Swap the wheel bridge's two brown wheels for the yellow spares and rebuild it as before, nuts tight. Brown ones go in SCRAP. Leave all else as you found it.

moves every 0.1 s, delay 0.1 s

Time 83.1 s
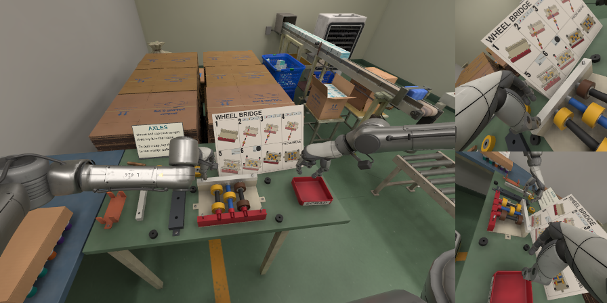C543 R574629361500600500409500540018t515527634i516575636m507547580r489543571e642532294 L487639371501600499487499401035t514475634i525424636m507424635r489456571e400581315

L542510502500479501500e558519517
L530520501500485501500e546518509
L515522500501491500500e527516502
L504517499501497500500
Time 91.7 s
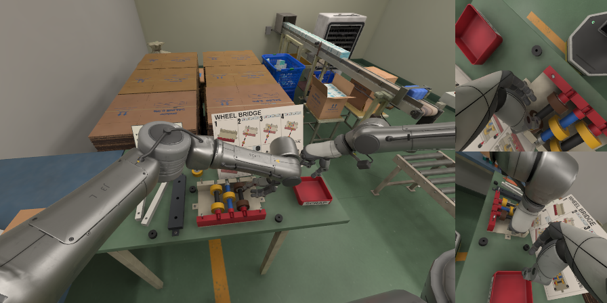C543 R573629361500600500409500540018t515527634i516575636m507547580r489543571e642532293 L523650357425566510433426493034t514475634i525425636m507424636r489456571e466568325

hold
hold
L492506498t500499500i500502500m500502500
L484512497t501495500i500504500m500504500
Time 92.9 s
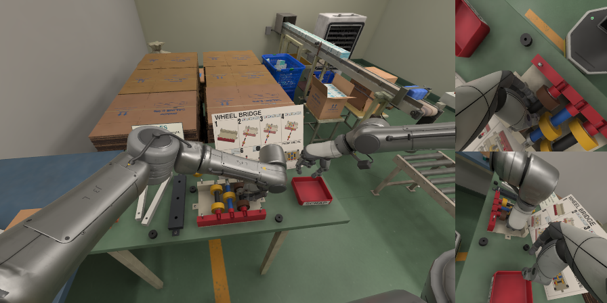C543 R573629361500600500409500540018t515527634i516575636m507547580r489543571e642532294 L516657356426566510433426493023t515469634i525429636m507429635r489457572e459572326

hold
hold
Rt500499501 Lt500498500i500502500m500501500
Lt501495500i500505500m500504500
Li500505500
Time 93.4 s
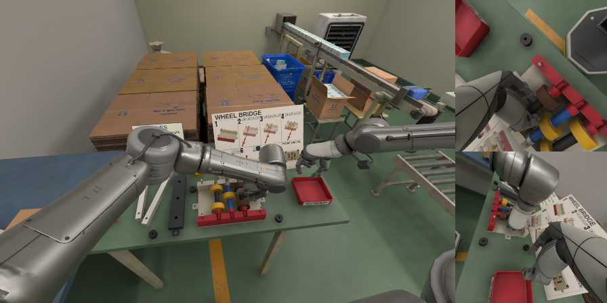C543 R573629361500600500409500540019t515526635i516575636m507547580r489543571e642532294 L516657356426566510433426493021t516468634i525431636m507430635r489457572e459572326

Lt501496500i500505500m500504500
Lt501496500i500506500m500504500
Lt500501500i500501500m500505500
Lt500496499i500503499m500501499r500500499
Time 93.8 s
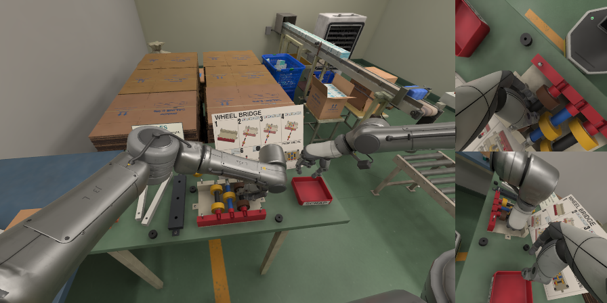C543 R573629361500600500409500540019t514526635i516575636m507547580r489543571e642532294 L516657356426566510433426493015t516467635i526435636m507434636r489457572e459572326

Lt501488496i499505498m500503498r500500497
Lt502480494i498508497m500505497
Lt502481494i498509497m500507497r500500497
L500497498t502482494i498510497m499508497r500500497
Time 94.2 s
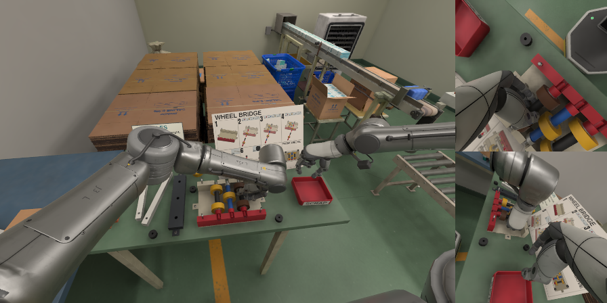C543 R573629361500600500409500540019t514526635i516575636m507547580r489543571e642532294 L516657356426566510433426493013t516464634i525435636m507434635r489457569e459572326

L500488499t502482494r500500497
L498478499500499499500t501483494i499511496r500500497
L495472499500496494500t501483495r500499497
L490471499500493488500t501483494r500499497
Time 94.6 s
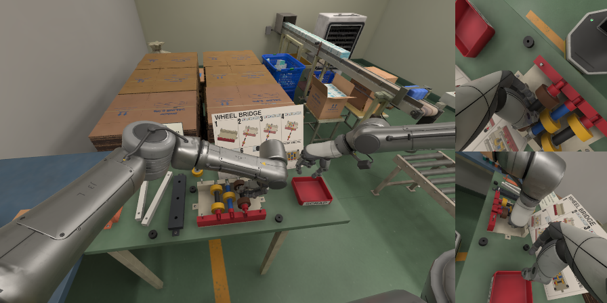C543 R573630361500600500409500540019t514526635i516575636m507547580r489543571e642532293 L515650356428569508431428492013t516464634i526436636m506434635r489456564e454567327

L484475501500490481500t501483494m500509496r500499497
L480481501500487476500t501483494i498510497e436501500
L477485501498486474500t501483494r500499498e430508493
L477485501497486473500t501483494e433515487
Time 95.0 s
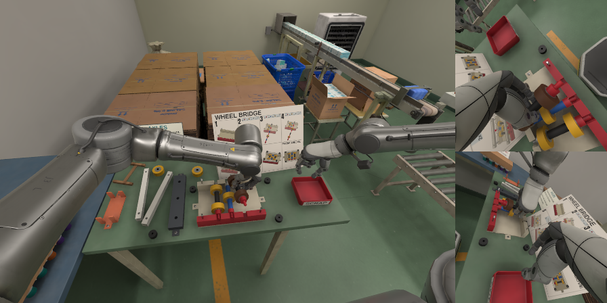C543 R573629361500600500409500540019t514526635i516575636m507547580r489543571e642532293 L509642356454589497414454478013t516464634i526436636m507434635r489455561e428567327

L476486501496486472500t501483494r500498499e433520480
L476487501495486472500t501483494
L475488501493487473500t501483494
R496498498 L474488501492487474500t501483494
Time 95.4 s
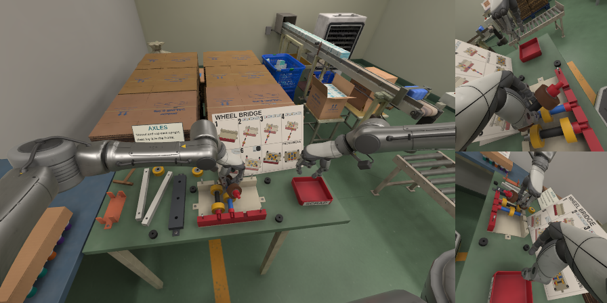C543 R573629361500600500409500540019t514526635i516575636m507547580r489543571e642532293 L501637357495599485408490462013t516464634i526436636m507434635r489453560e401576317

R483497498 L474489501491487474500t501482494
R468495498499500500500 L474491500489487474500t501482494
R457494498 L474492500488487475500t501482494
R450494497499500501500 L474493501487487476500t501482494m499508497
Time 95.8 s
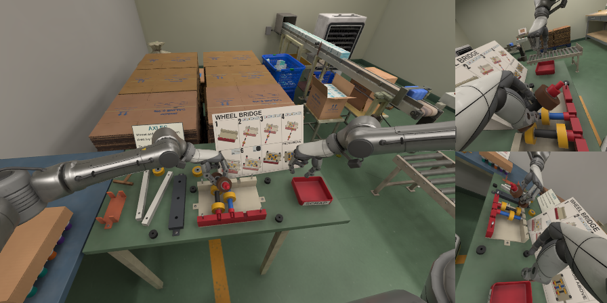C543 R562628361500600499409500540019t514526635i516575636m507547580r489543571e640534299 L492633357536589473419516444013t516464634i526436636m507435635r489453560e384586302

R448494496 L474494500485486477500t502482494
R448493497 L475495499484486478500t502482494
R447493497501501501500 L475496499483486480500t502482494
R448493497501502501500 L475497499481485482500t502482494
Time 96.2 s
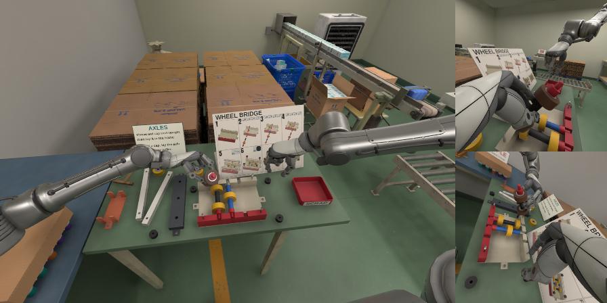C543 R539625360499600499409500541019t514526635i516575636m507547580r489543571e634540311 L482630357569564466440524424012t516464634i526436636m506435635r489453560e376596288

R448493497501502501500 L475497498480484483500t501482494
R448493497501503501500e471518533 L475498498480483485500t501482494e487508474
R448494497501504500500 L475500497480481487500t501482494e483498476
R448494497501504500500 L474501496481480490500t501482494e480489478
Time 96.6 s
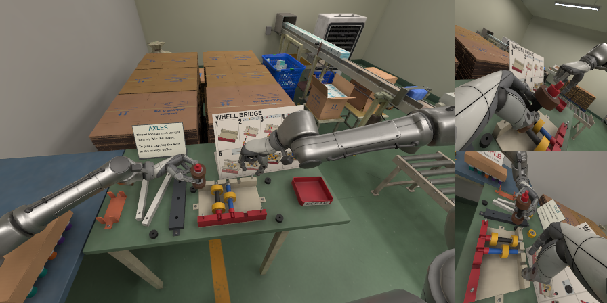C543 R517623360499600499411500545019t514526635i516575636m507547580r489543571e622548326 L472628357589536473467508406012t516464634i526436636m506435635r489453560e369599276

R450494498501505500500 L475503495483479493500t501482494e477473486
R453494498501506500500 L477503495485478495500t501482494e476448501
R456494498501507501500 L478504494489478496500t501482494e482430517
R459495499501507501500 L476506494495477498500t501482494e491437520
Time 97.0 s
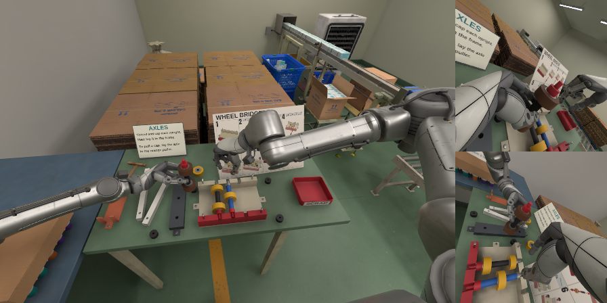C543 R496621359500600500415500553019t514526635i516575636m507547580r489543571e605555338 L463630356597523496499488401012t516464634i526436636m506435635r489453560e360578275

R462495500501508500500 L475510495501476500500t501482494
R465495498500508500500 L477513494508477500500t501482494
R472496498500506500500 L482516494512481499500t501482494e499531483
R486497498 L490519495510488499500t501482494e503538485
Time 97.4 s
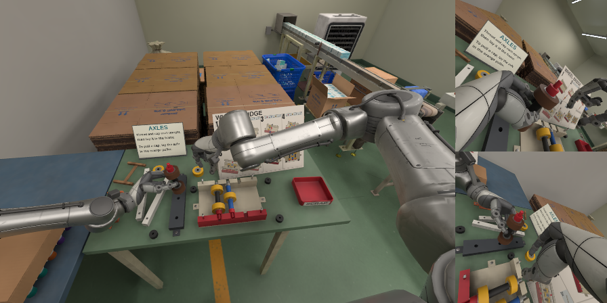C543 R480619359500600500421500562019t514526635i516575636m507547580r489543571e590559345 L452636356593520531532496405012t516464634i526436636m506435635r489453560e358576273

L498516498506495500500t501482494e505529491
L502508499t501482494e504515497
Lt501482494e502504501
L502499499500499500500t501482494
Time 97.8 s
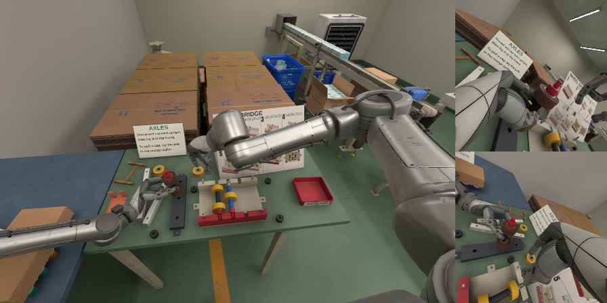C543 R480619360500600500422500562019t514526635i516575636m507547580r489543571e589559345 L451640356592519536536501407012t516464634i526436636m506435635r489453560e358583270

Lt501482494
Lt501482494
Lt501482494
L501499499t501482494
L502500500498500504500t501482494
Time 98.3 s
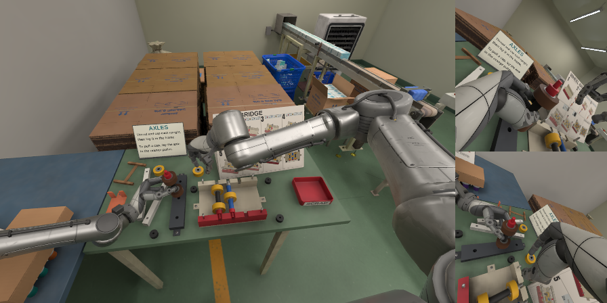C543 R480619359500600500421500562019t514526635i516575636m507547580r489543571e589559345 L451640356591518537537501407012t516464634i526436636m506435635r489453560e359583270

L502502500496500507500t501482494
L503502500496501508500t501482494
L502503499498501506500t501482494
L501503499t501482494
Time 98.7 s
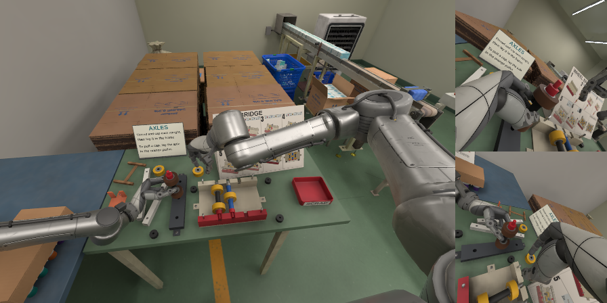C543 R480619359500600500421500562019t514526635i516575636m507547580r489543571e589559345 L451642356589528535537500407012t516464634i526436636m506435635r489453560e359577275

L501504499t501482494
L501504499t501482494
L501504499t501482494
L501504499t501482494
